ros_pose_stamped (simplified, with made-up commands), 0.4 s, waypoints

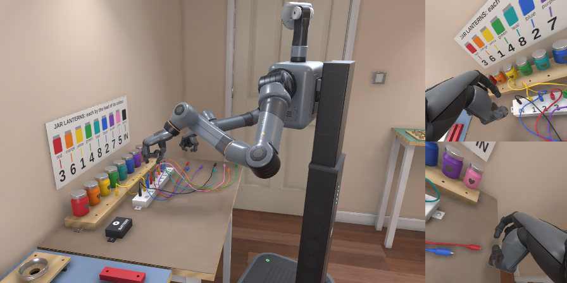R 580 13 65, 0 0 -100, 100 -6 0, 6, tips 18 31 107, 25 62 109, 6 44 75, -13 40 66. L 448 451 187, 9 8 -99, -71 -69 -11, 9, tips 24 -25 124, 25 -66 125, 6 -35 75, -12 -33 68. Base. Camera -283 1255 617, 48 -82 -31, -86 -50 1
right_pose: {position: {x: 0.5797, y: 0.0135, z: 0.0652}, orientation: {x: -0.727, y: -0.687, z: 0.002, w: 0.001}}
right_gripper: {position: 0.0056}
right_thumb: {thumb_x: 0.0176, thumb_y: 0.0308, thumb_z: 0.1072}
right_index: {index_x: 0.0254, index_y: 0.0622, index_z: 0.1085}
right_middle: {middle_x: 0.0056, middle_y: 0.0438, middle_z: 0.0749}
right_ring: {ring_x: -0.0131, ring_y: 0.0400, ring_z: 0.0662}
left_pose: {position: {x: 0.4480, y: 0.4506, z: 0.1875}, orientation: {x: -0.919, y: 0.390, z: -0.024, w: 0.052}}
left_gripper: {position: 0.0091}
left_thumb: {thumb_x: 0.0239, thumb_y: -0.0254, thumb_z: 0.1239}
left_index: {index_x: 0.0253, index_y: -0.0665, index_z: 0.1247}
left_middle: {middle_x: 0.0056, middle_y: -0.0354, middle_z: 0.0749}
left_ring: {ring_x: -0.0125, ring_y: -0.0333, ring_z: 0.0678}
base: {forward: 0.0000, left: 0.0000, turn_left: 0.000}

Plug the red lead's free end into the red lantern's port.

right_pose: {position: {x: 0.5779, y: 0.0304, z: -0.0041}, orientation: {x: -0.724, y: -0.690, z: 0.001, w: 0.001}}
right_thumb: {thumb_x: 0.0174, thumb_y: 0.0303, thumb_z: 0.1073}
right_index: {index_x: 0.0253, index_y: 0.0623, index_z: 0.1085}
right_middle: {middle_x: 0.0056, middle_y: 0.0437, middle_z: 0.0747}
right_ring: {ring_x: -0.0132, ring_y: 0.0400, ring_z: 0.0663}
left_pose: {position: {x: 0.4478, y: 0.4505, z: 0.1878}, orientation: {x: -0.919, y: 0.390, z: -0.024, w: 0.052}}
left_gripper: {position: 0.0089}
left_thumb: {thumb_x: 0.0242, thumb_y: -0.0254, thumb_z: 0.1239}
left_index: {index_x: 0.0252, index_y: -0.0662, index_z: 0.1245}
left_middle: {middle_x: 0.0056, middle_y: -0.0355, middle_z: 0.0748}
left_ring: {ring_x: -0.0128, ring_y: -0.0333, ring_z: 0.0679}
